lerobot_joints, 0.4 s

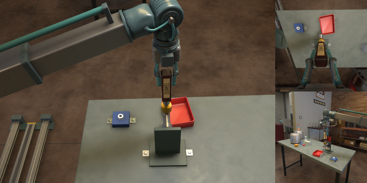R joints -43 102 202 217 0 -102 103, 679 586 260, 0 0 -100, 87 50 0, 27. Torso joints 595. Base. Camera 973 -19 919, -38 58 -72, 87 49 -7
{"j1.pos": -43.0, "j2.pos": 102.0, "j3.pos": 201.5, "j4.pos": 217.0, "j5.pos": -0.1, "j6.pos": -102.1, "j7.pos": 103.2, "grip.pos": 28, "t1.pos": 594.6, "forward.pos": 0.0, "left.pos": 0.0, "turn_left.pos": 0.0}

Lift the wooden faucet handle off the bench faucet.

{"j1.pos": -43.0, "j2.pos": 102.1, "j3.pos": 201.8, "j4.pos": 217.0, "j5.pos": -0.1, "j6.pos": -102.1, "j7.pos": 70.9, "grip.pos": 0, "t1.pos": 594.6, "forward.pos": 0.1, "left.pos": -0.2, "turn_left.pos": 0.0}
